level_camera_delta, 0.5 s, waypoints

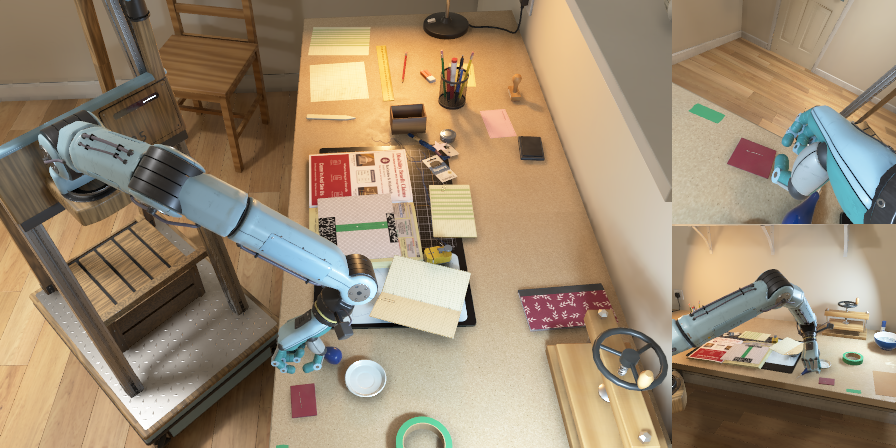R -125 1101 620, -3 95 -31, -100 -5 -4, 5, tips 17 33 107, 18 61 108, 6 44 74, -10 40 66, -21 39 60. Camera 1152, -3 73 68, 100 5 0

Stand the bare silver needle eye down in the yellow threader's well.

R497549469500502499501t500500500i500500500m500500500r500500500l500500500
